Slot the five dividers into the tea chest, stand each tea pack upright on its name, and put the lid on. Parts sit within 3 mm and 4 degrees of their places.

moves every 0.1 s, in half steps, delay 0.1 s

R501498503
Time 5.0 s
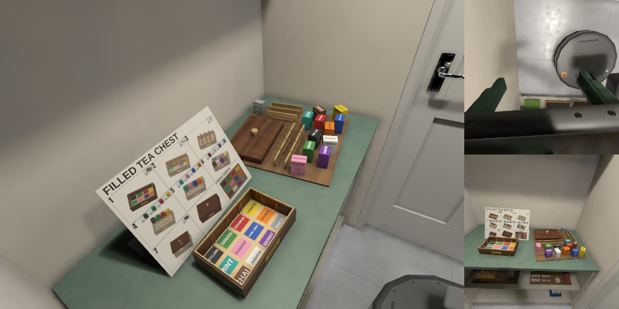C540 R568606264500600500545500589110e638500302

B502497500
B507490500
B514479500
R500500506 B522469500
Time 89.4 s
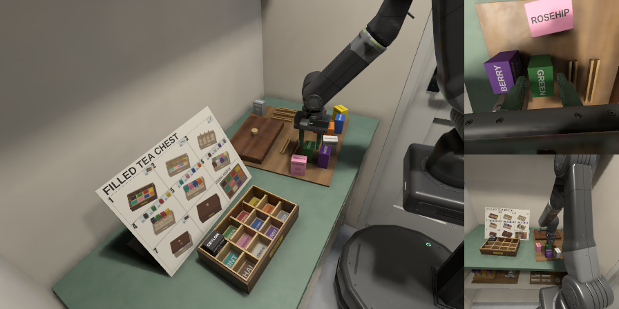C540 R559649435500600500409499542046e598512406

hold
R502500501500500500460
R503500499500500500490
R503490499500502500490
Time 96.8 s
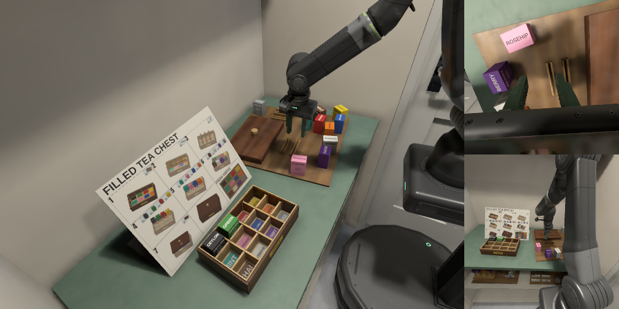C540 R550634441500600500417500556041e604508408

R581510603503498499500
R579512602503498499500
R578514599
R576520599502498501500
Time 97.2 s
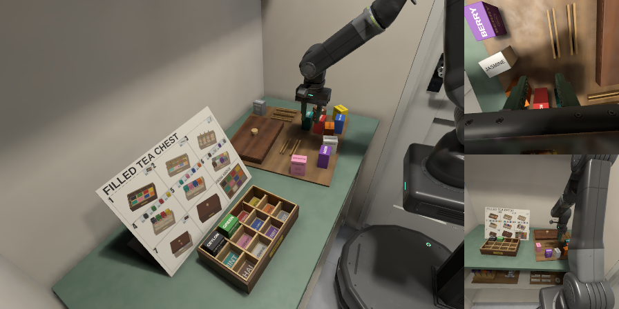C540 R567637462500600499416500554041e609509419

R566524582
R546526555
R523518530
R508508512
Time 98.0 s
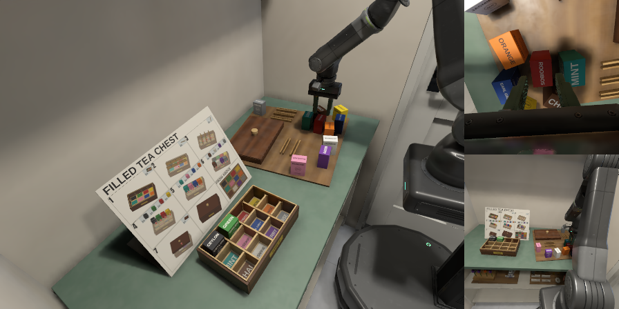C540 R580643478500600500416500554041e610512429

R501518498
R501528498
R503530499500502500500
R503522499
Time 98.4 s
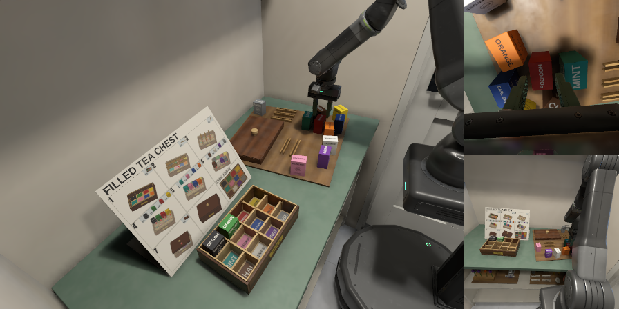C540 R580647478500600500416500554041e607514431

hold
hold
hold
hold
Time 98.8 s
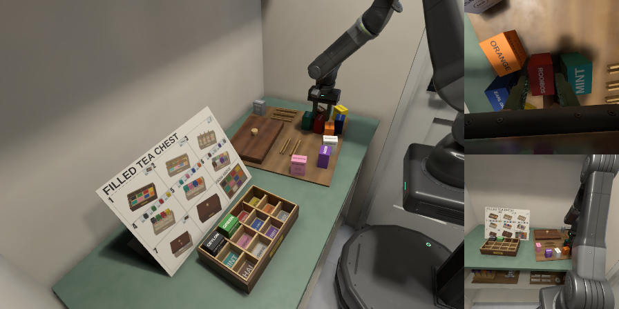C540 R580649478500600500416500554041e607515432

R501500496
R500500496
R500500496
hold
hold
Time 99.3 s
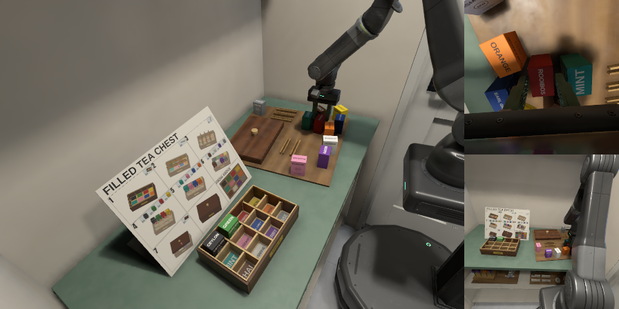C540 R580649478500600500416500554041e607515432

hold
R501498498500500500460
hold
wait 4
R503490499
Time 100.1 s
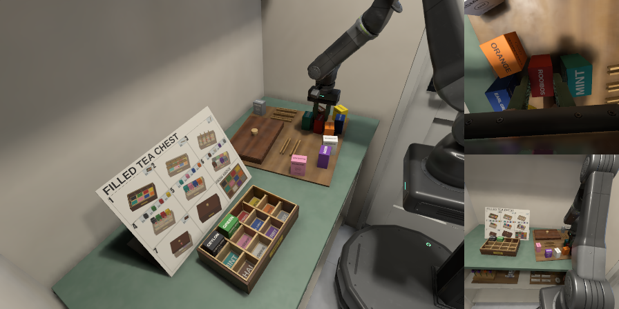C540 R580649478500600500416500554033e607515432

R503474499
R501444498
R501412498
R493400485
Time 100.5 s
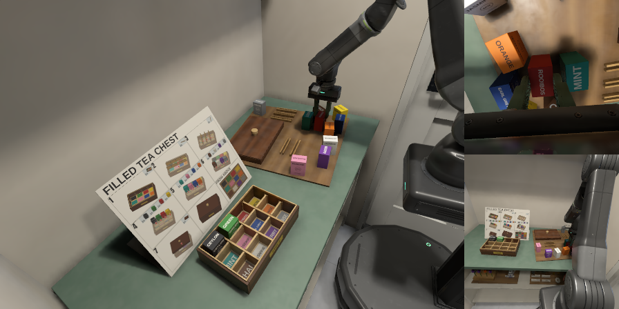C540 R580641478500600500416500554033e613510427

R476410466
R455432438
R435454416500502500500
R424472401
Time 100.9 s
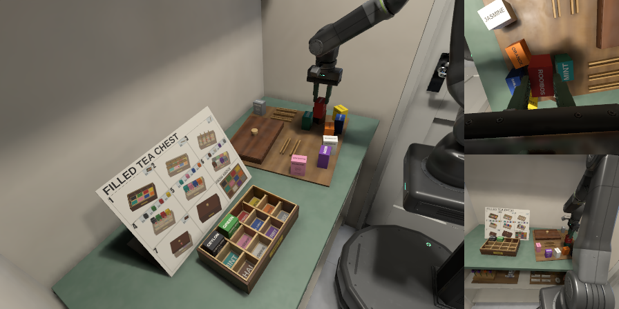C540 R573624469500600500416500555033e618504414

R421482396
R419486395499502502500
R419492395
R420496394
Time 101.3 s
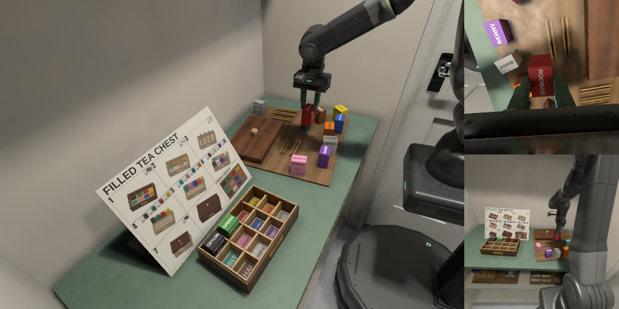C540 R555620447500600501417500556033e614503404

R422498394497502501500
R419498395
R419502395498502499500
R419504395500502500500
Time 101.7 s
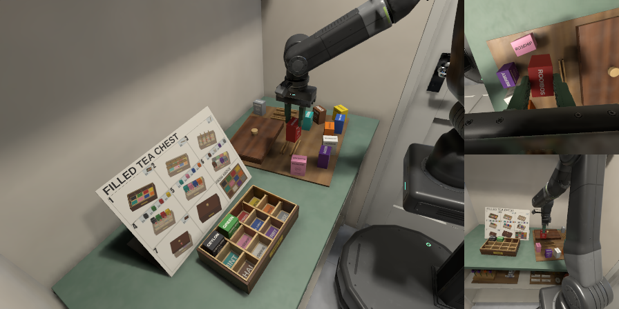C540 R538620425500600500418500557033e606506396

R421506396499502502500
R421508396
R421510398497502501500
R421512398
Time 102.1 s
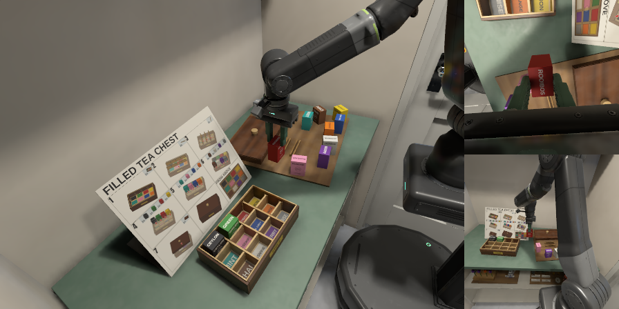C540 R521621403500600501418500558033e595512387

R421514398499502502500
R422518399499502502500
R424522401
R437526417500502500500
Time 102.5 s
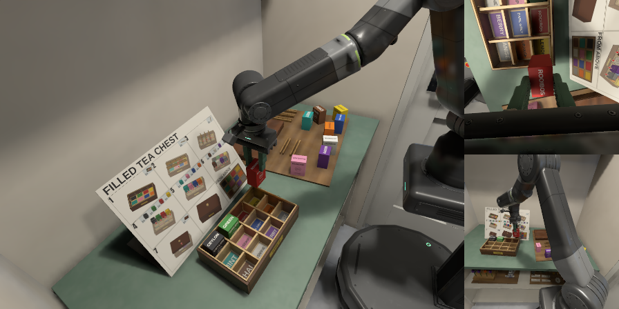C540 R504625381500600501419500559033e583522376

R459528444
R479520471
R493508491
hold
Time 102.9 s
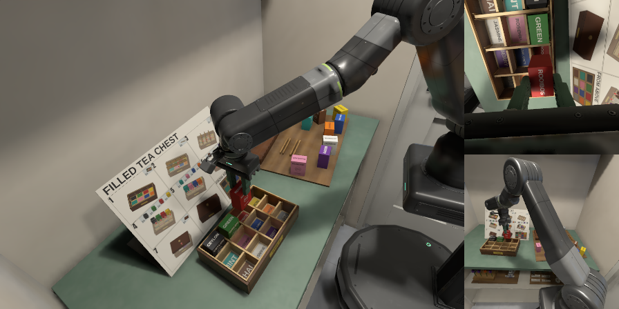C540 R495630370501600501420500560033e577528372

hold
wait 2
R503498503
R505498504
hold
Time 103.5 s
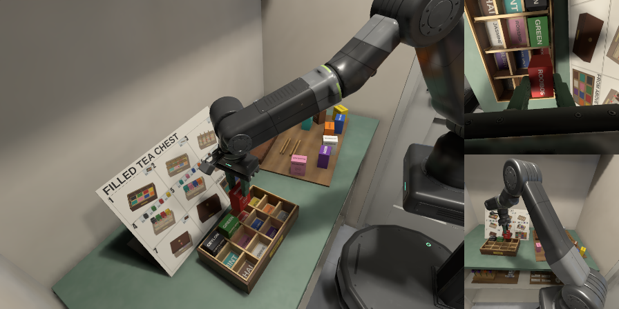C540 R495630370500600501420500560033e578528372

hold
hold
R502514501
R501532503
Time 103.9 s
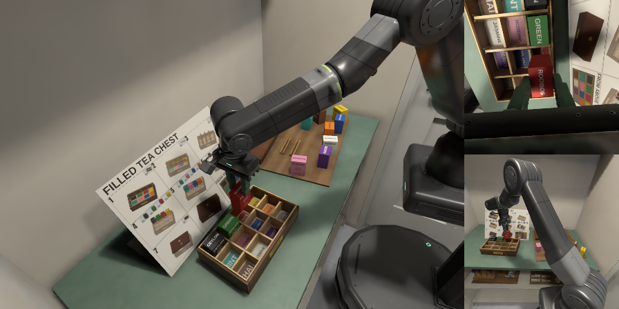C540 R495631370500600501420500560033e577528372

R501550503
R502558501499500502500
R504558500
R502548501
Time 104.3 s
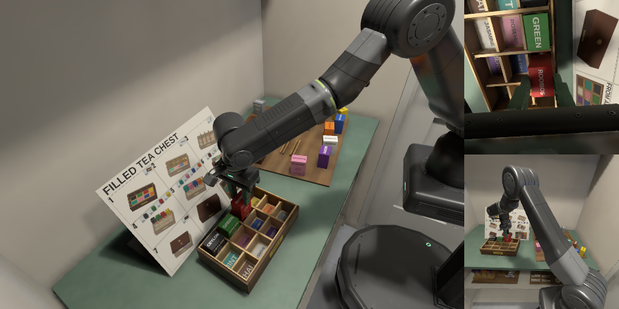C540 R495643370500600500420500560033e573533371

R502536501
R502524501
R504510501
hold
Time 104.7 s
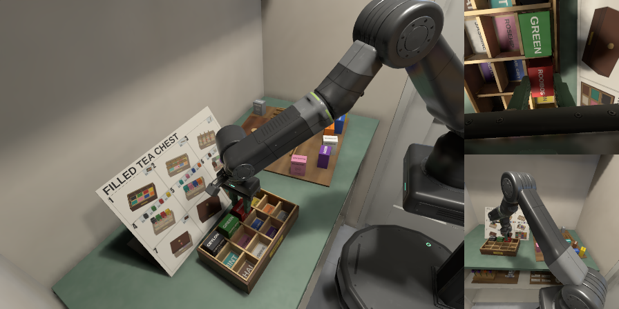C540 R495649370500600500420500560033e571536371

hold
hold
R502498501500500500510
R502498501500500500508
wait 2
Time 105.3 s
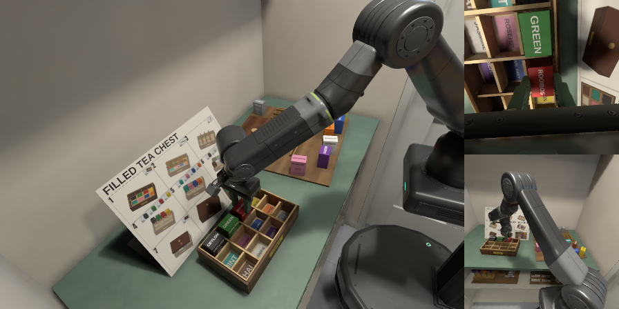C540 R495649370500600500420500560043e571536371

hold
hold
R502488501
R502472501
R517456517500508500500
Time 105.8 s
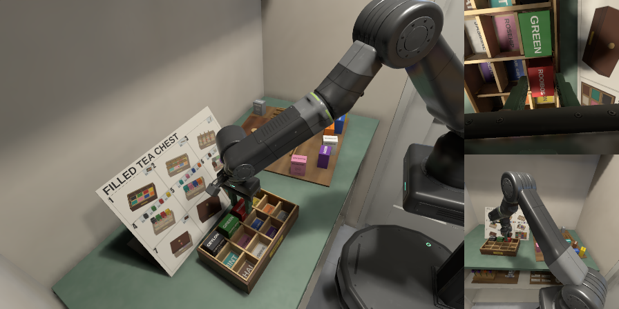C540 R495647370500600500420500560041e572535371

R543446544502522501500
R565448571504536501500
R579462587503544503500
R585476593503546503500
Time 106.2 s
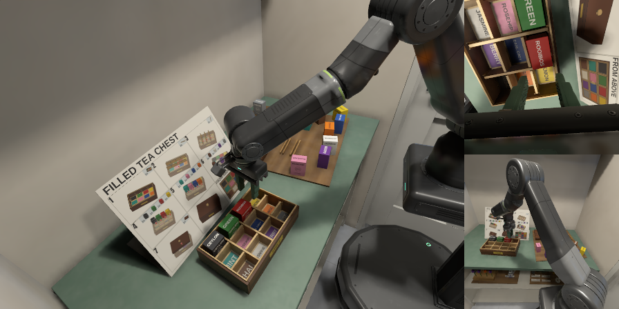C540 R505638381499600502433498574041e582523378

R587482594504548501500
R587486594504548501500
R588490597503548503500
R590492597505548504500
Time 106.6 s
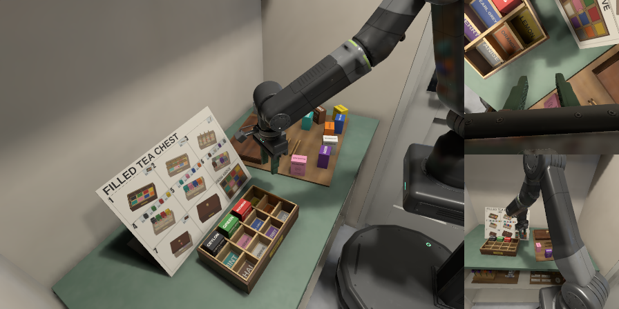C540 R523634401498600504463495593041e594513387

R588494597505548504500
R586496596503548503500
R588496597502548505500
R589498595504548506500
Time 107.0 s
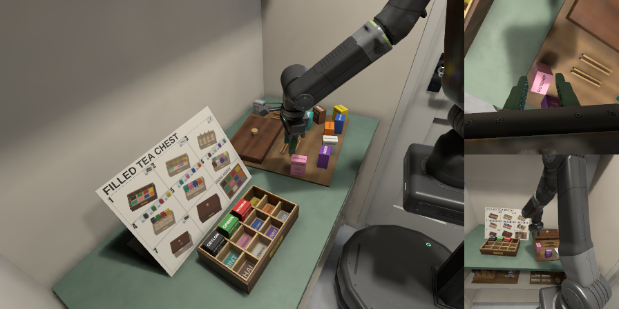C540 R542634422497600507498493600041e604507396

R589500595504548506500
R586502596502548505500
R586502596502548505500
R589504595504548506500
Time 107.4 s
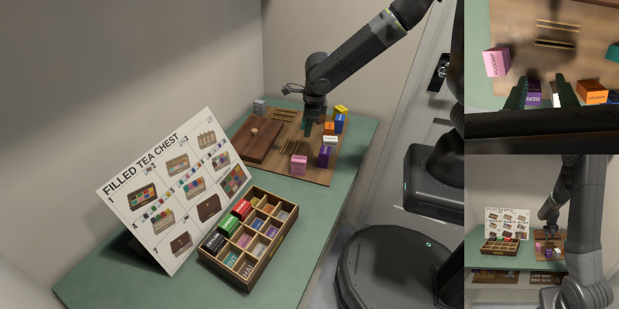C540 R560634442495599510534492594041e612504405

R589504595504548506500
R586504596504546508500
R585508598504546508500
R586510596504548508500
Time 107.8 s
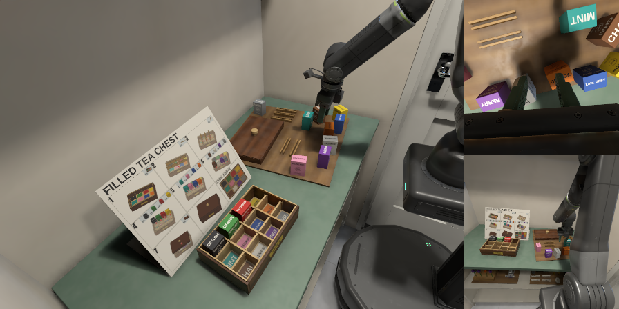C540 R579635463494599514564493576041e619503414

R586512596502548507500
R584516595502546507500
R581520592504546508500
R568522576504538508500
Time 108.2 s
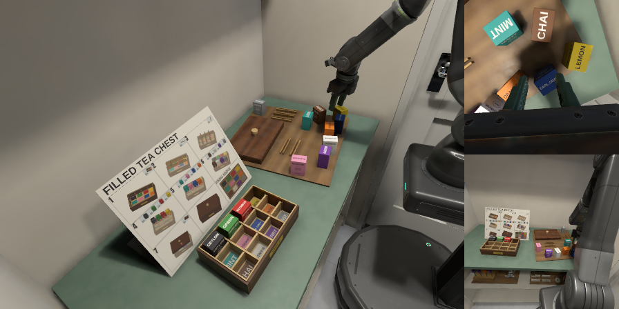C540 R597638483494598516587497549041e623505426

R547522552502526505500
R526518529501514503500
R508508512
hold
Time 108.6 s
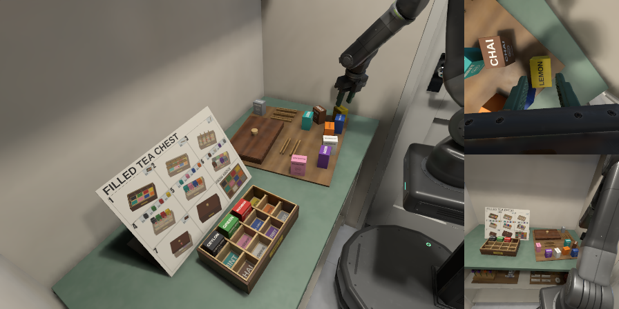C540 R606642493493598518594501534041e624508433

hold
hold
hold
hold
R498500495
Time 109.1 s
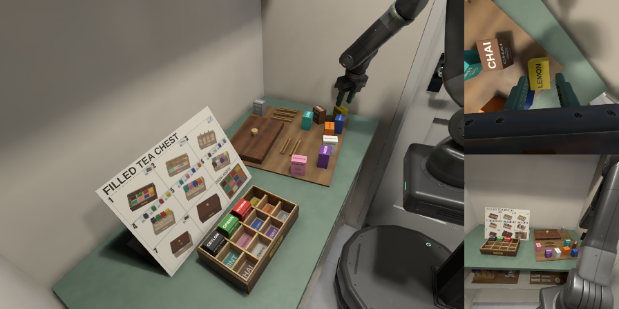C540 R606643493493598519594500534041e624508433

hold
hold
hold
R498512499500502500510
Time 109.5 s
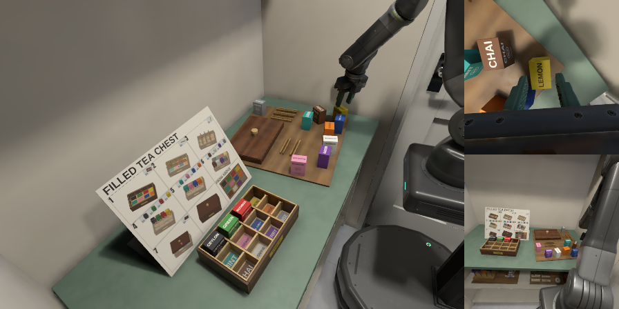C540 R605643493493598519594500534041e624508433

R494524500
R494530500
R498528499
R501516498
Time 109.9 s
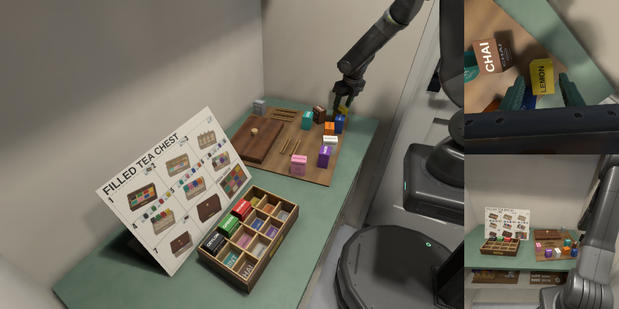C540 R604649493493598518594500533051e620511437

hold
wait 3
R501498498500500500460
R501500498500500500460
R501500498500500500460
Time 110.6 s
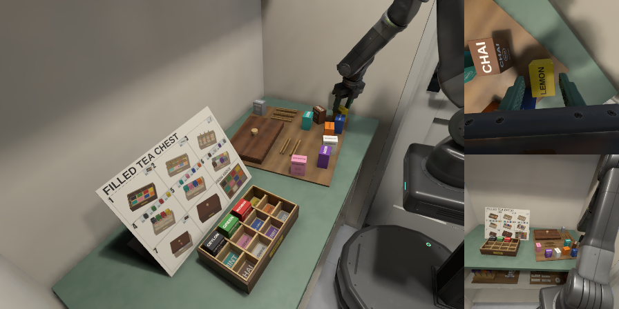C540 R604649493493598518594500533051e620512437

hold
R501498498502500501460
R501498498502500501490
R501488498500500500490
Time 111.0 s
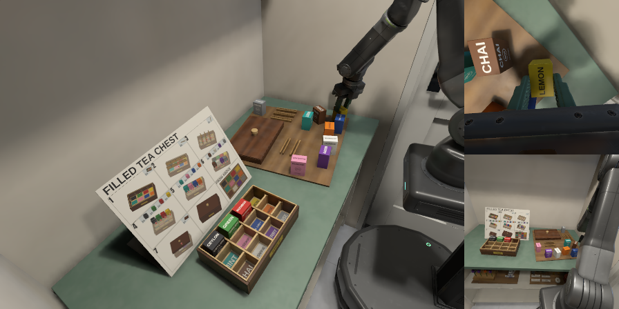C540 R604649493493598519594500533033e620512437

R501472498500500500490
R501446498
R501416496
R492404486500502500500
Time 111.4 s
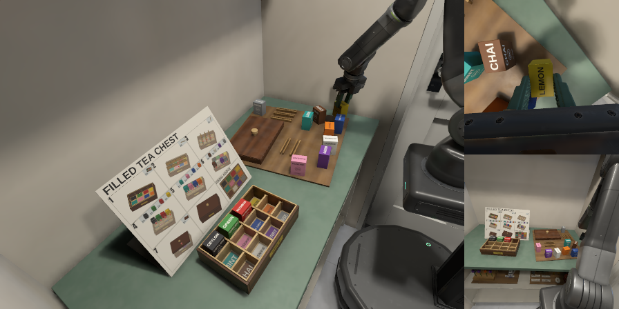C540 R604638493493598519594500533033e625506430

R477412470498508499500
R454432447498514499500
R432454424498518499500
R419470408498522499500
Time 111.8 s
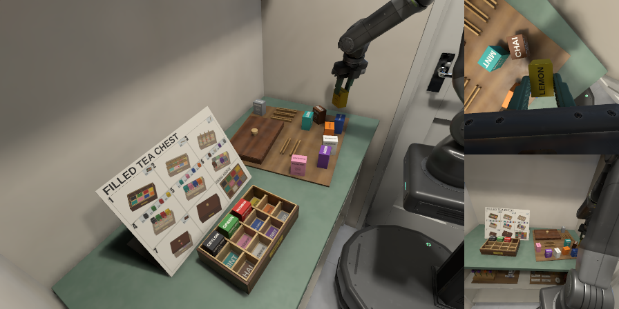C540 R595623482495598519597500524033e630500415

R414480404497524501500
R413488401497524501500
R415492402497524501500
R412494403497524501500
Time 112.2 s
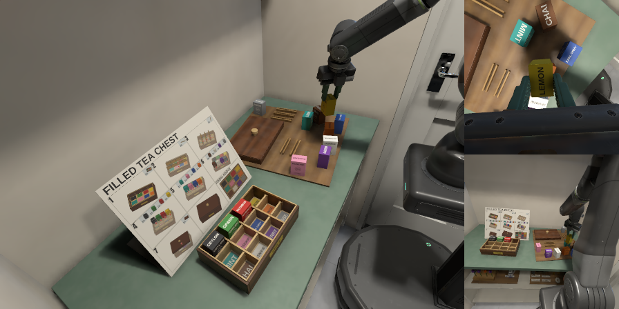C540 R577620462499598519600500506033e626499405

R412498403497526501500
R412500403497526501500
R415502402497524501500
R415502402497524501500
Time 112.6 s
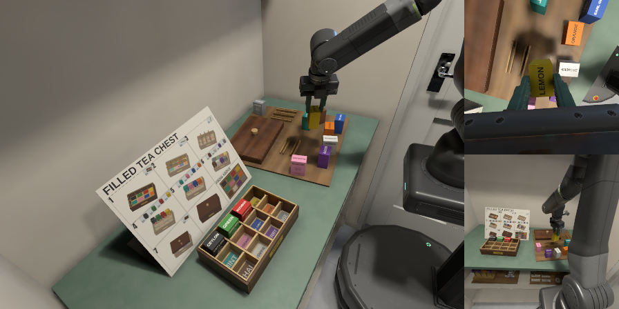C540 R558619442502598518599500488033e618501399

R412504403497524501500
R412506403498524499500
R412508403500524500500
R414508404500524500500
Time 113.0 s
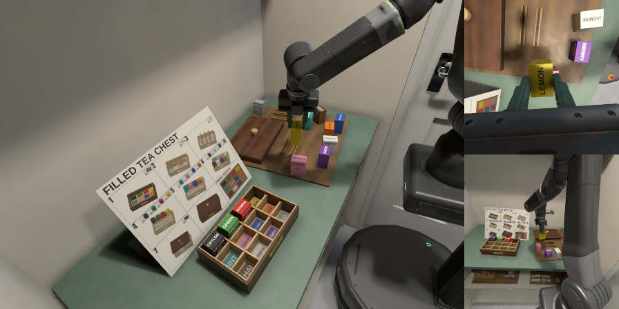C540 R539620421506598518595500470033e606506392

R414510404499524502500
R414512404499524502500
R416514405500524500500
R417518407500524500500
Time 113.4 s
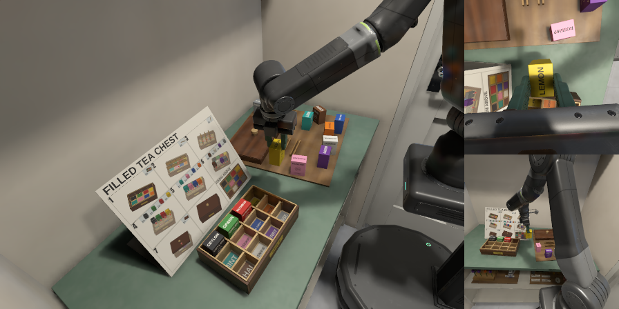C540 R521623400509598517588500453033e592514383

R418522410500524500500
R432524424500520500500
R456526447499514502500
R477518475499508502500
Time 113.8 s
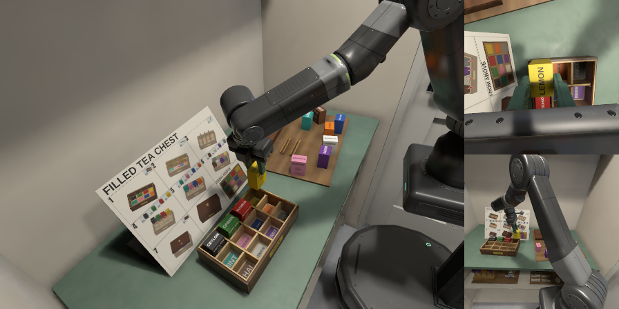C540 R506628384512598516581500441033e580525375

R493508491
hold
hold
hold
hold
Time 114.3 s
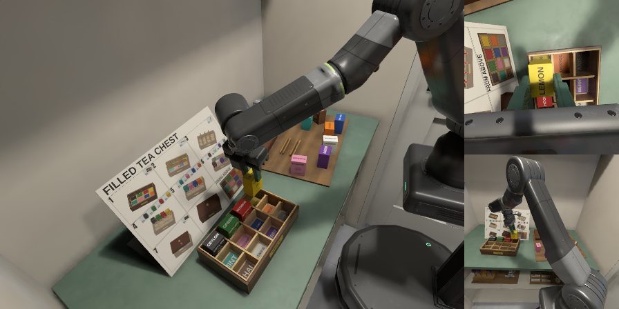C540 R505630383512598516580500440033e579527374

hold
R505496504
hold
R505498504
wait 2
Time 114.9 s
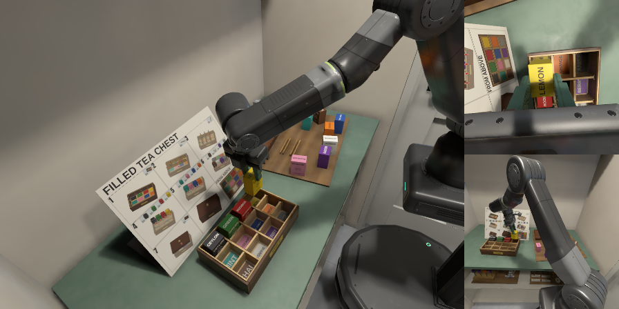C540 R505630384512598516580500440033e579526374

R500514500
R501532498499498502500
R501550498
R502558501499500502500
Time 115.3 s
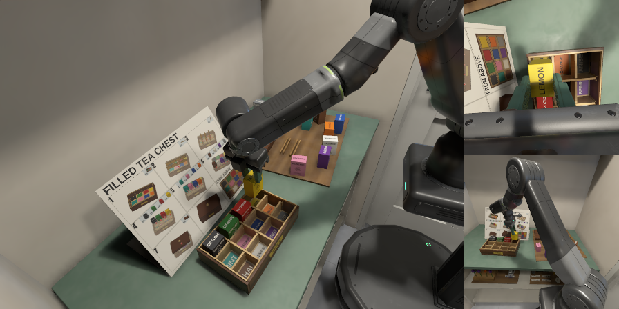C540 R505634383511598515580500441033e577529374

R502560501
R502550501
R502536501
R504522501
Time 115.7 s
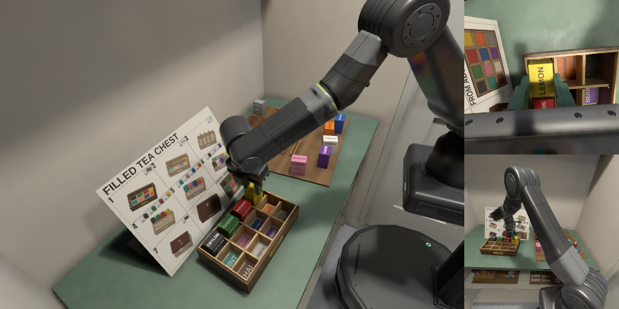C540 R505646383511598515580500440033e572534373

R504510501
hold
R502498501
hold
R502498501500500500510
R502498501500500500508
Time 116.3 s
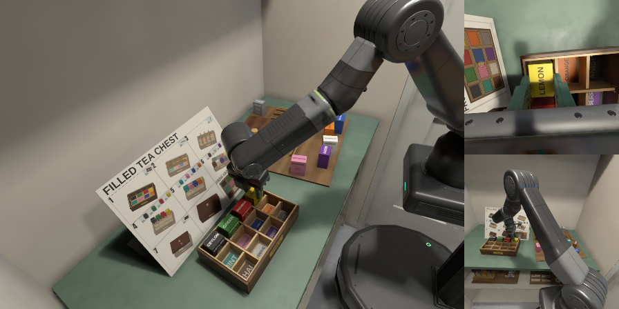C540 R505649383511598515580500440033e572534373

hold
hold
R502494501
R502478501
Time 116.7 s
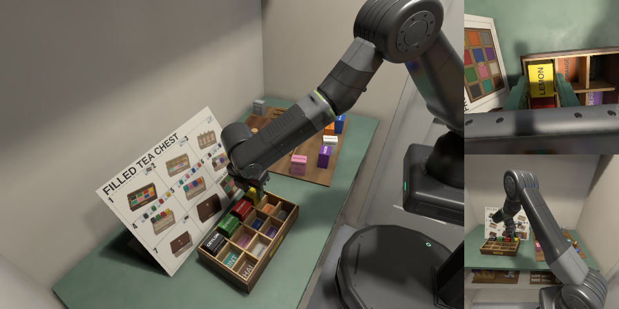C540 R505649383511598515580500440041e572534373

R506462507
R524448534497498501500
R543444567
R558452592495496502500
